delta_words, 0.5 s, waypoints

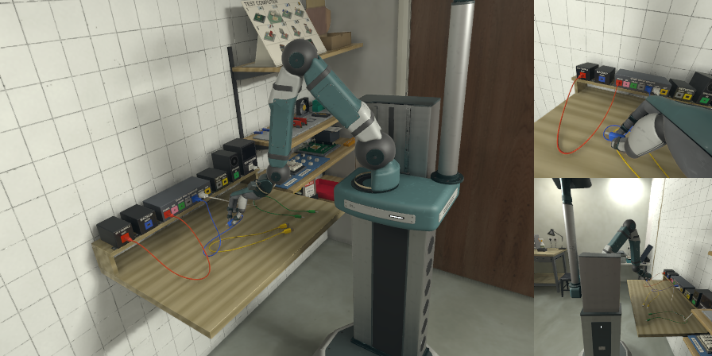R -186 641 1127, -41 85 -33, -67 -4 74, 0, tips 15 38 124, 16 56 126, 6 45 63. Base. Camera 1589, -4 40 91, 99 11 0

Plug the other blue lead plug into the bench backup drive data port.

R left 4 down 70 tipnear 11 cw 10 tipleft 14t503514495i502485494m500500500 B500500500
